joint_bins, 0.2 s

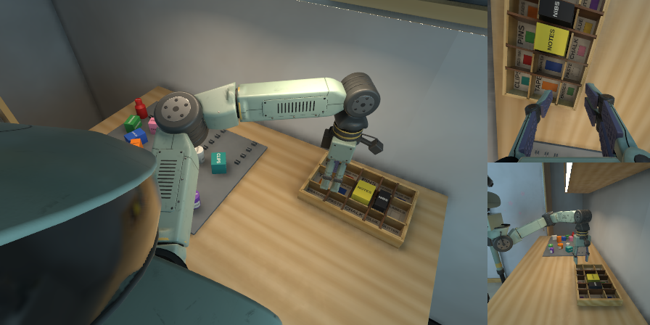R joints -26 109 82 94 70 95 19, 698 -212 111, 1 -1 -100, -100 0 -1, 56. Torso joints 567. Base. Camera 143 -173 677, 65 25 -71, 35 -94 0

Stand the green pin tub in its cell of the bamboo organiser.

101 129 122 151 123 126 110 120 128 128 128 128
